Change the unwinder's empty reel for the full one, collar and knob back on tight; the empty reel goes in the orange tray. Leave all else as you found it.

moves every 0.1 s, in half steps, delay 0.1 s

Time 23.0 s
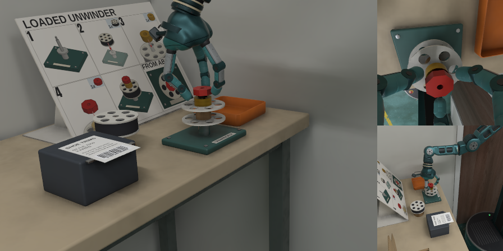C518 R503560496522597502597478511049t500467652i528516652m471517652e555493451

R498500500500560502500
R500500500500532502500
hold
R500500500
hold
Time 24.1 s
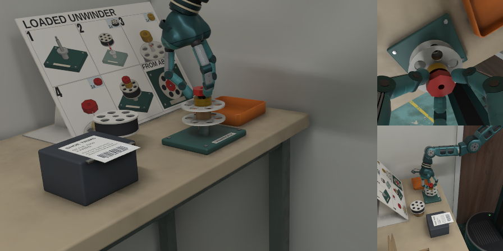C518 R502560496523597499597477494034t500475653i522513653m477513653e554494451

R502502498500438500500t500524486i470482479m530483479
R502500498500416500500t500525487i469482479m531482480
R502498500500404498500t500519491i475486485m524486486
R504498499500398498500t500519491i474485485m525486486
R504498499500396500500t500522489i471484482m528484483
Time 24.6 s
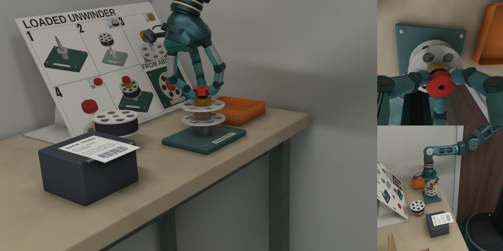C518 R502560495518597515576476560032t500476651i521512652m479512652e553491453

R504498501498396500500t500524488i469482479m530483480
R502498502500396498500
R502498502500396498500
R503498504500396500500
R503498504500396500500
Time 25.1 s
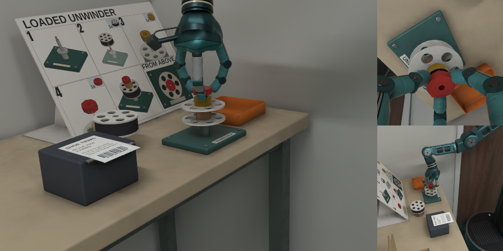C518 R503560495498597523495477597032t500476651i521512652m479512652e550486455

R501498504502396498500
R501498504502396498500
R501498504502396500500
R499498504502396500500
R499498504502396500500
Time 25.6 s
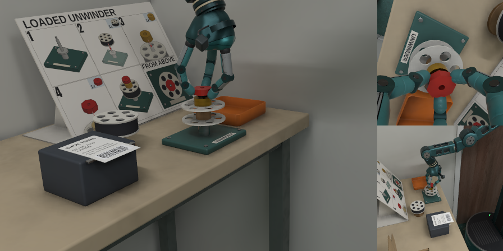C518 R503560496480597511418477552032t500476651i521512652m479512651e548483456

R499498504502396500500
R497498505502396500500
R496498503502394502500
R496498503502394502500
R496498503502396502500
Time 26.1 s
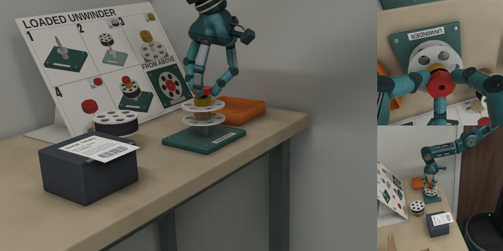C518 R503560496479597490410476463032t500476651i521512652m479512651e548487453

R496498501502396502500
R496498501502396502500
R496498499502394502500
R496498499502394502500
R496498499500396502500
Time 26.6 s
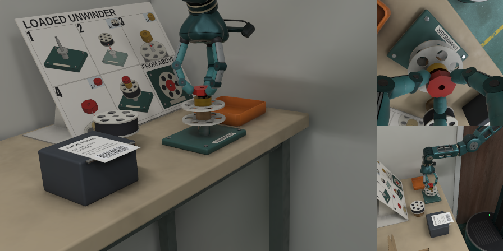C518 R502560496498597477488477403032t500476651i521512652m479512651e551492450

R498498498500396502500
R498498498500400502500i468482478m530484481
R498498498500416502500m530484481
R500498498498440502500m530484481
R500498500498468502500m530484481
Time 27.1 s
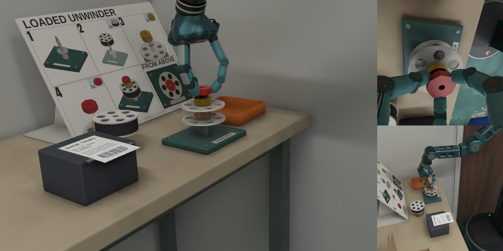C518 R502560496513597481553477419032t500476651i521512652m479512652e554494449

R500498500t500521490i471484481m528486484
Rt500520490i472484482m527486484
Rt500517492i475486485m524488487
R500498500500500500500t500516493i476487486m522489488
Rm522489488
Rt500508497i487493494m512494495
Rt500501500i499500500m501500500
R502498500t500499500i501500500m499500500
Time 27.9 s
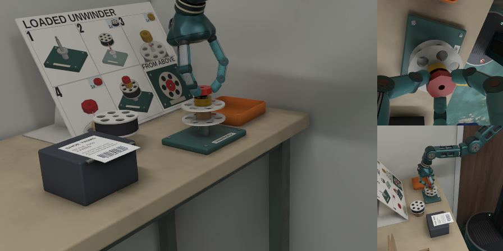C518 R502560496514597482557477421034t500475652i522513652m478513652e554494449

R502498500500502500500t500499500i501501500m499501500
R502500500500510500500t500498499i501501499m499501499
R502500500500522500500t500498499i502501499m498501499
R502500500498538500500t500493500i505503500m495503500
R502498500500558500500t500492500
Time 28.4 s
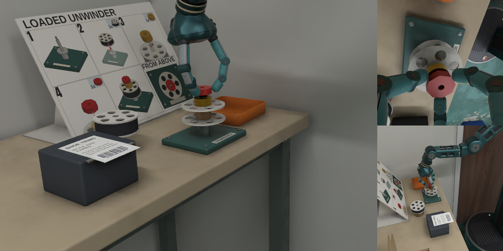C518 R502560496511597480548477415039t500472651i524514652m476514652e554494449

R502500502500578500500t500494501
R502500500500596500500t500499500
R502500500500606498500
R502498500500610498500t500501500
R502498500500610500500
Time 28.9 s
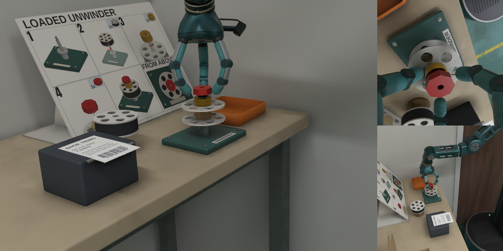C518 R503560496493597478471477407049t500466652i528516652m471517652e551491450

R502500498500610500500
R502500498500612500500
R502500498500612498500
R502500498500610498500
R500498498500610500500
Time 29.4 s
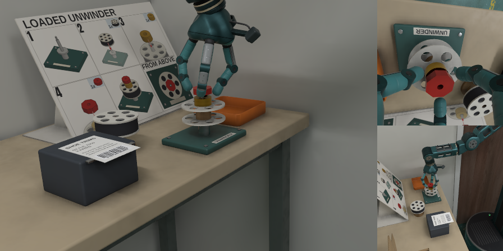C518 R503560496478597494406477476049t500466652i528516652m471517652e548486453

R500500498500610500500
R500498498500610500500
R500498498498610500500
R500500498498610500500
R498500498500610500500
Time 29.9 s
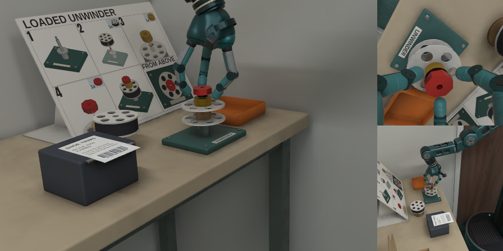C518 R502560496483597516430477568049t500466652i528516652m471517652e547483456

R498500500500610500500
R498500500500610500500
R500500500500610500500
R498500500500610502500
R498500502500610502500
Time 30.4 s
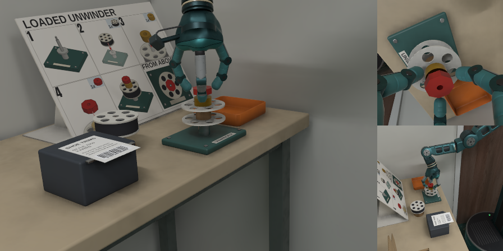C518 R502560496505597523521476595049t500466652i528516652m471517652e551487455

R498500502500610500500
R498500502500612500500
R498500502500610502500
R500502502500610502500
R500500502500598500500
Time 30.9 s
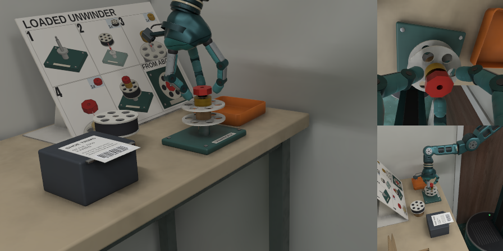C518 R502560496522597508592477532049t500466652i528516652m471517652e554492452

R498500500500574500500
R498500500500546502500
R500500498502520500500
hold
R500500500500500500500
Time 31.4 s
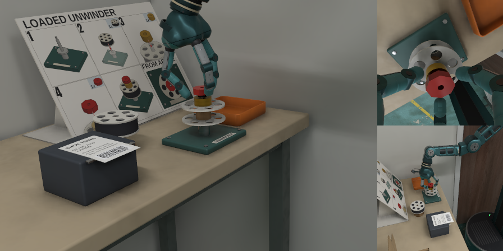C518 R502560496523597497596477485049t500466652i528516652m471517652e554494451

hold
hold
R502500500500498500500t500505500i495497500m504498500
Rt500510500i490494500m509495500
R502500500500498500500t500511500i490494500m510494500
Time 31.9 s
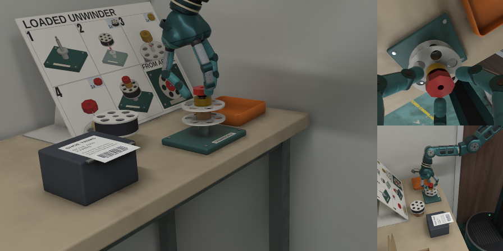C518 R502560496523597497596477486045t500469652i526515653m473516652e555494451

R500500500500496500500t500505500i499499499m504498500
R500502500500486500500t500506497i492495495m509495495
R502502500500470500500t500516492i479488488m521488488
R502500500500450500500t500524487i469482479m531482479
R502498498500432500500
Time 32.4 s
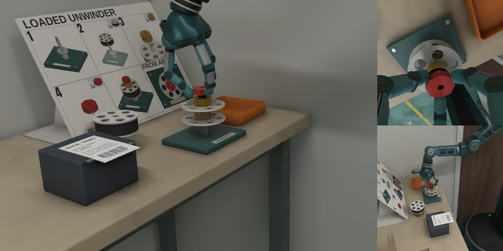C518 R502560496523597500597477501033t500475652i521512651m478513652e555494451

R502498498500412500500i470483481m530483481
R502498498500396500500
R504498499498390500500t500520490i473484483m526485484
R504498499498390498500t500522489i470483481m529483482
R504498499500390498500
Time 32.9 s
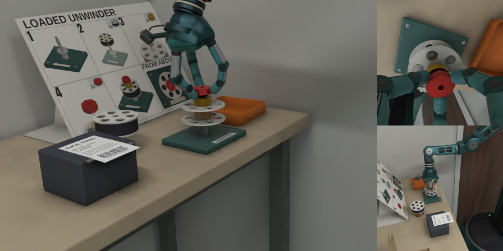C518 R502560496512597519553477581032t500476651i521512651m478512651e552489454

R504498501500388500500
R504498501500388500500
R504498501500390498500
R502498502500390498500
R503498504502390498500
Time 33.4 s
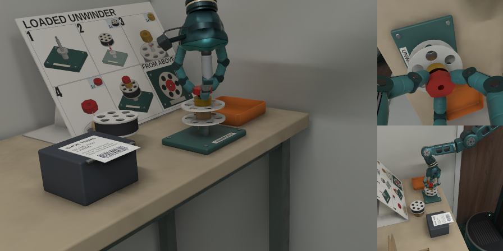C518 R503560496492597521468477592032t500476651i521512651m479512651e548483456

R503498504502390500500
R503498504502390500500
R501498504500390500500
R501498504500388498500
R499498504502388500500
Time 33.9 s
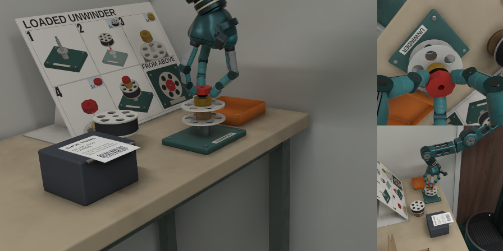C518 R503560496477597502403477511032t500476651i521512651m479512651e547483455

R499498504502390500500
R498498502502390502500
R498498502500390502500
R498498502500390500500
R498498502502390500500
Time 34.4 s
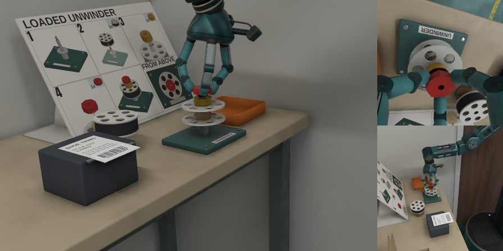C518 R503560496484597483432477430032t500476651i521512651m479512651e550490451

R498498500502390502500
R498498500500390502500
R498498500500388500500
R498498500500392500500
R500498500500414502500
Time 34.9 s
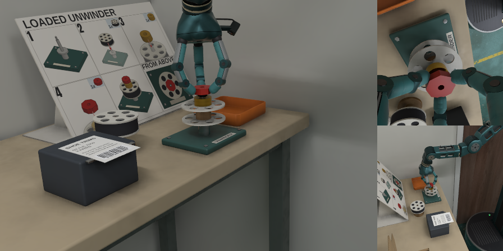C518 R502560496508597479533477408032t500476651i521512651m479512651e553494449

R500498500500440502500m529484482
R500498500500468500500m530484482
R500498502498488500500m530484482
Rm530485482
Rm530485482
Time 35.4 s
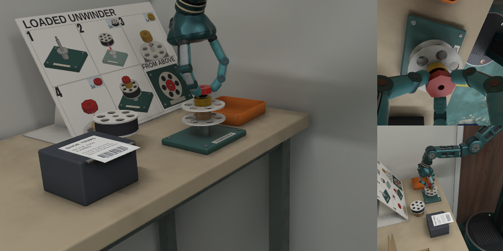C518 R502560496513597482558477422032t500476651i521512651m478512651e554495449

Rt500517492i477486487m523488487
Rt500506498i491495497m508496497
R502498500500502500500t500499500i501500500m499500500
Rt500499500
R500500500500504500500t500499500i501501500m499500500
R500500500500516500500t500498500i502501500m499501500
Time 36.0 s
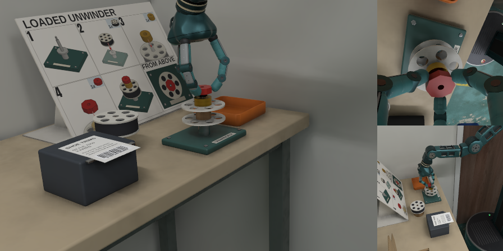C518 R502560496513598482557478421037t500474651i523513652m476514652e554495449

R502500500500530500500t500495500i505503500m497502500
R502500500498550500500t500494500i506503500m495503500
R502500500498568498500m496502500
R502500500500588498500t500498501
R504500499500602500500t500499501
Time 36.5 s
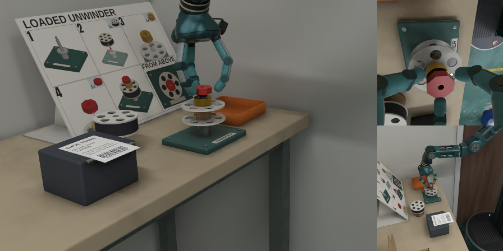C518 R503559496504597477519477405049t500468652i528516652m472516652e553494449

R504500499500608500500
R502498500500610500500
R502500498500610498500
R502500498500610498500
R502498498500610498500
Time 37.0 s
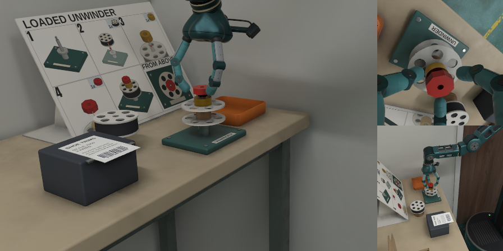C518 R503560496483597484430477432050t500467652i529517652m471516652e550489451

R502500498500610500500
R500500498500610500500
R500500498500610500500
R500498498500610500500
R500500498498610500500
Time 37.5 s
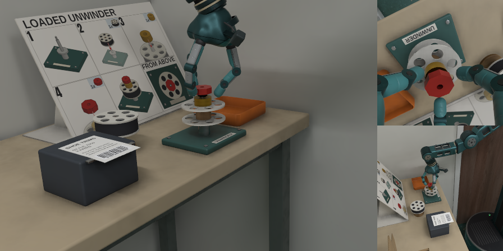C518 R503560496478597509409477533050t500467652i529517652m471516652e547484454

R500498498498610500500
R500500498498610500500
R498500500500610500500
R498500500500610500500
R498500500500610500500
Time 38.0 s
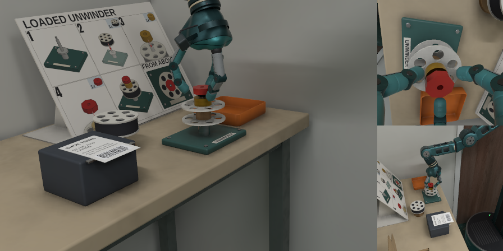C518 R502559496493597522471477593050t500467652i529517652m471516652e549484456

R498500500498610500500
R498500502500610500500
R500502502500610500500
R498500502500610502500
R498500502500610502500
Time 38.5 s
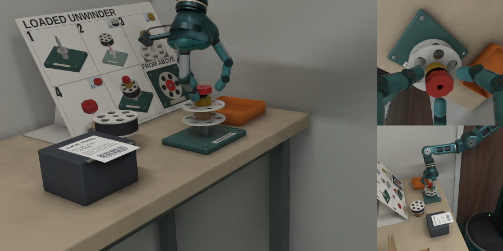C518 R502560496515597517563477574050t500467652i529517652m471516652e553490454

R498500502500610500500
R500500502500606500500
R498500500502586502500
R500502500502560500500
R500500500500532500500
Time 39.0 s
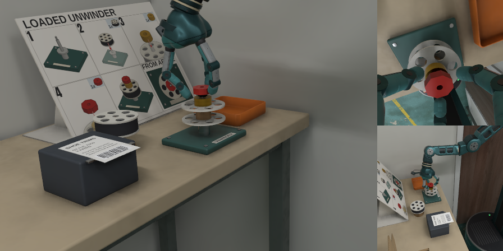C518 R502560496522597499597478496050t500467652i529517652m471516652e555494451

hold
hold
hold
hold
R500500498t500506500i496498500m504498500
Rt500511500i491495500m509495500
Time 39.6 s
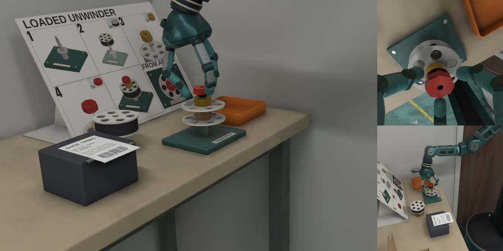C518 R502560496522597497597478488046t500470653i528516652m473516652e555494451

Rt500512500i490494500m510494500
R500500500500496500500t500505500i491495500m509495500
R502500500500484500500t500505497i496497497m505497497
R502500498500470500500t500514492i484491490m517490490
R502502498500452500500t500521489i477487485m524486485
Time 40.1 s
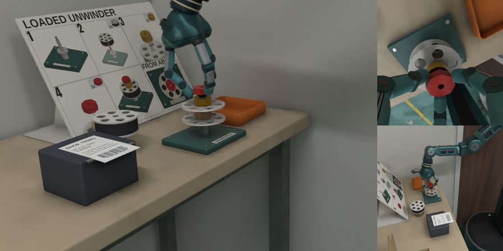C518 R502560496522597501597478503033t500475652i522513651m478512652e555494451

R500498498500432500500t500519491i479488488m521488488
R502498498500412500500t500518492i480488489
R502498498500398500500t500519492i478487488m522487488
R502496500500392500500t500521490i475485485m525486485
R502496500500390500500t500523489i472484483m528484483
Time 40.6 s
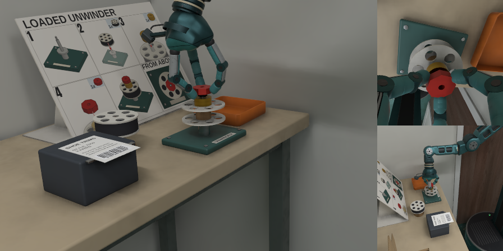C518 R502560495516597516568477570032t500476651i522513651m479512651e553491453

R502498500500390500500t500525487i471483481m529483481
R502496500500390500500
R502496502500390500500
R502496502502390500500
R500496502502390500500
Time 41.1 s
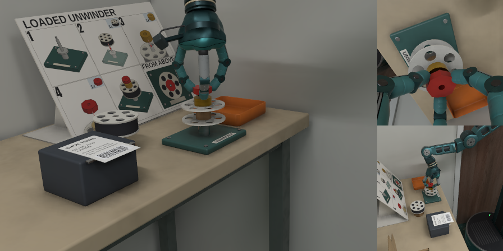C518 R503560495492597521467477592032t500477651i522513651m479512651e550485456

R500496502502390500500
R500496502502388500500
R498496502502388500500
R498496502502390500500
R498496502502390500500
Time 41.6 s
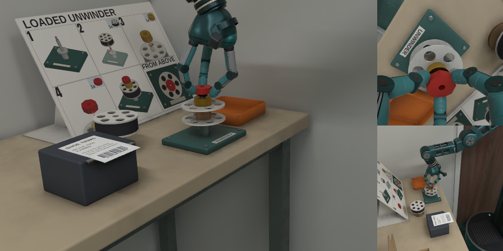C518 R503560496478597506407477530032t500476651i522513651m479512651e547484455

R498496502502388500500
R498496500502388500500
R498496500502388502500
R498496500502388502500
R498496498502390502500
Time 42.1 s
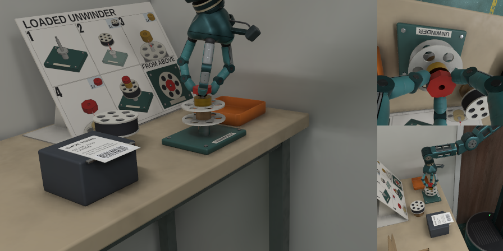C518 R503560496483597485426477437032t500476651i522512651m479512651e549489451

R498496498500390502500
R498496498500388502500
R498496498500388502500
R497496496500390502500
R499496496500394502500
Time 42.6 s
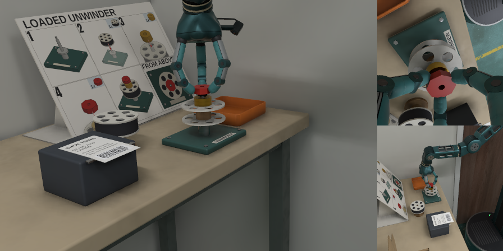C518 R502560496504597477514477404032t500476651i522512651m479512651e552493449

R500496498500412502500
R500496498500438502500
R502496498500466502500
Rt500524488i471482481
hold
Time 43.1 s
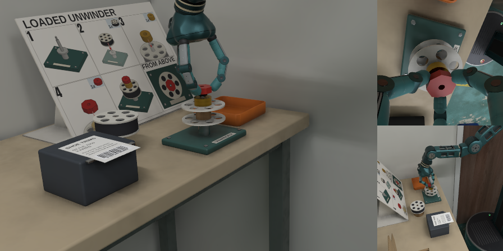C518 R502560496514597482558477422032t500476651i522512651m479512651e554495449

hold
Rt500512495i484490492m516491492
R502496500500504500500t500501500i499500500m501500500
R502496500500510500500t500499500i501500500m499500500
R502498500500520502500t500499500i501501500m499501500
R502500500500540502500t500499499i501501499m499501499
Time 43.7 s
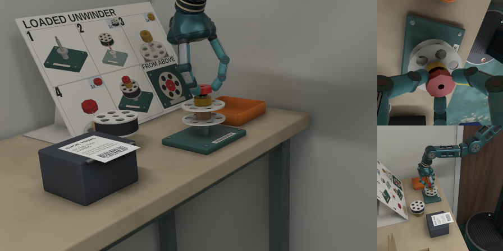C518 R502559496512597481552478418037t500473652i523513652m477513652e554495449

R504500501500562500500t500499499i502501499m498501499
R504500501498586500500t500495499i505503500m495503500
R502500500500602500500t500494500i504503501
R502498500500608500500t500495501m496502501
R502500498500608500500t500498501i502501501
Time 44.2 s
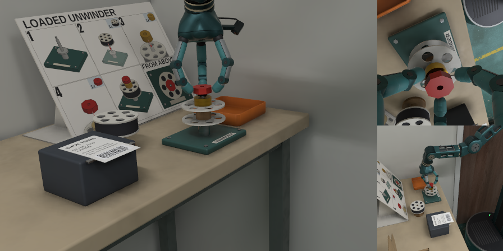C518 R503559496495597478479477405048t500467652i527516652m472516652e552493449

R500500500500608498500
R500500500500608498500
R502498500500610500500
R502500498500610500500
R502498498500608500500
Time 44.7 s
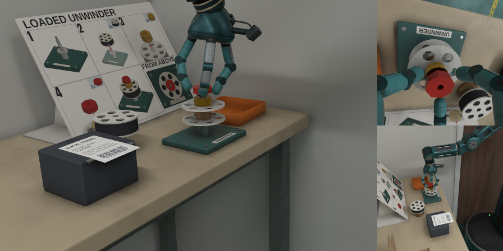C518 R503559496478597493408477467049t500467652i528516652m472516652e549488452

R501498496500608498500
R500500498498610498500
R498500498498610500500
R500500498500608500500
R500498498500608500500
